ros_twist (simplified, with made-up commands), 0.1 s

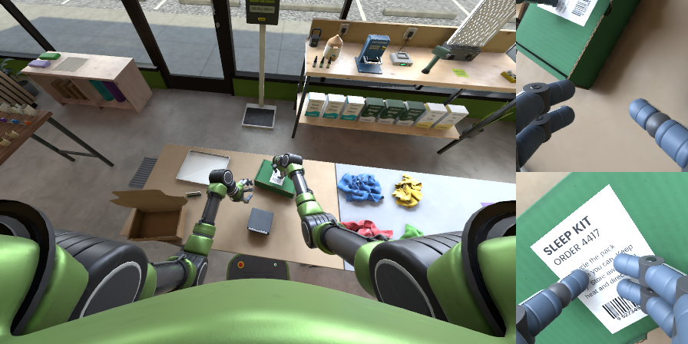R 612 -119 893, 4 -2 -100, -79 -62 -2, 20, tips 0 -19 145, 12 17 146, -12 19 147. L 475 45 956, 44 -46 -77, -89 -10 -45, 42, tips 0 30 146, 12 -29 147, -12 -29 146. Base. Head 0 60. Camera 99 0 1806, 50 0 -87, 0 -100 0

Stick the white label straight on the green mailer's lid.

right_twist: {linear: {x: -0.018, y: 0.004, z: 0.058}, angular: {x: 0.00, y: 0.00, z: 0.00}}
right_gripper: {position: 0.020}
right_thumb: {thumb_x: 0.000, thumb_y: 0.000, thumb_z: 0.000}
right_index: {index_x: 0.000, index_y: 0.000, index_z: 0.000}
right_middle: {middle_x: 0.000, middle_y: 0.000, middle_z: 0.000}
left_twist: {linear: {x: -0.088, y: 0.222, z: -0.021}, angular: {x: 0.21, y: 0.20, z: 1.18}}
left_gripper: {position: 0.042}
left_thumb: {thumb_x: 0.000, thumb_y: 0.000, thumb_z: 0.000}
left_index: {index_x: 0.000, index_y: 0.000, index_z: 0.000}
left_middle: {middle_x: 0.000, middle_y: 0.000, middle_z: 0.000}
cmd_vel: {linear: {x: 0.000, y: 0.000}, angular: {z: 0.00}}
head: {pan: 0.00, tilt: 0.00}
